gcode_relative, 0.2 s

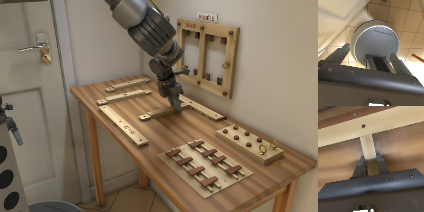R 385 -523 818, 28 -21 -94, -60 -80 0, 29. L 139 173 639, 11 -15 -98, 0 -99 15, 110. Base. Camera -589 -812 1270, 86 32 -41, 35 -94 0

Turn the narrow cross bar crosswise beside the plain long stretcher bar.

T1 G91 G1 X0.0 Y0.0 Z0.0 A0.0 B0.0 C0.0 S0.0
